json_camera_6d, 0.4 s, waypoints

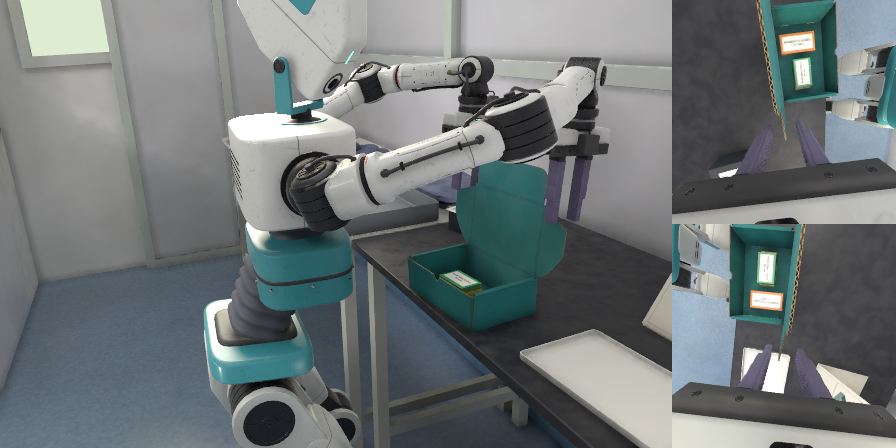R 431 -17 1075, -3 96 29, 92 -9 38, 44. L 307 -96 1334, -2 96 29, -91 10 -41, 44. Base. Camera 575, -5 -94 -32
{"right": {"position": [0.431, -0.017, 1.075], "rotation": [-0.386, -0.275, 0.880, 0.922, -0.087, 0.377], "gripper": 0.044}, "left": {"position": [0.307, -0.096, 1.334], "rotation": [0.423, 0.271, -0.865, -0.906, 0.100, -0.412], "gripper": 0.044}, "base": [0.000, 0.000, 0.000]}

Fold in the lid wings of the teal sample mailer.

{"right": {"position": [0.431, 0.014, 1.084], "rotation": [-0.371, -0.276, 0.887, 0.928, -0.081, 0.363], "gripper": 0.004}, "left": {"position": [0.307, -0.067, 1.343], "rotation": [0.423, 0.273, -0.864, -0.906, 0.099, -0.412], "gripper": 0.004}, "base": [0.000, 0.000, 0.000]}
